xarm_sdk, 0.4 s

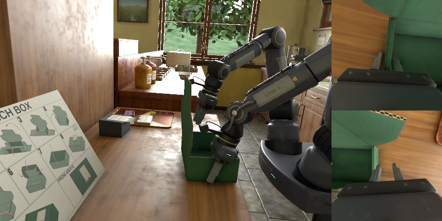R 481 -47 117, 30 3 -95, 17 -99 2, 33. L 460 233 21, 31 1 -95, 5 -100 1, 26. Base. Camera 603 945 419, 1 -97 -26, -100 -3 5
right.set_servo_cartesian([481.5, -47.4, 117.1, 178.8, -17.5, 10.0])
right.set_gripper_position(253)
left.set_servo_cartesian([460.4, 233.4, 20.6, 179.7, -18.3, 2.9])
left.set_gripper_position(201)
base.move(0.0, 0.0, 0.0)

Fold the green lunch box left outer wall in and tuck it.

right.set_servo_cartesian([499.7, -140.1, 107.6, 177.5, -13.0, 25.6])
right.set_gripper_position(729)
left.set_servo_cartesian([462.2, 233.0, 64.3, 179.8, -19.7, 3.0])
base.move(0.1, 0.1, 0.0)
